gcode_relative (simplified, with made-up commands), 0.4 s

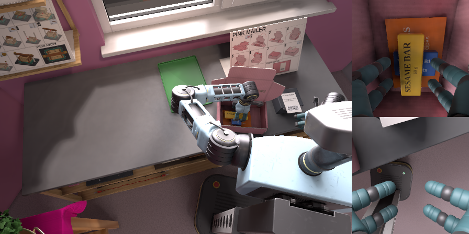R 371 -162 917, 0 0 -100, 13 -99 0, 34, tips 19 -25 109, 19 25 110, -19 25 110, -19 -25 110. L 405 139 845, 0 0 -100, -99 -14 0, 56, tips 19 36 130, 19 -36 131, -19 -35 131, -19 36 131. Base. Camera -185 318 1956, 41 10 -91, 23 -97 -1

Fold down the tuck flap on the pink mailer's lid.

T1 G91 G1 X37.3 Y61.9 Z50.3 A-5.0 B-4.3 C21.2 S27.1
T1 M100 (thumb) 0.0 1.0 0.5
T1 M100 (index) 0.0 -2.7 0.4
T1 M100 (middle) 0.0 -2.1 0.1
T1 M100 (ring) 0.0 0.6 -0.8
T2 G91 G1 X-11.9 Y31.1 Z34.6 A-6.2 B5.4 C16.2 S66.0
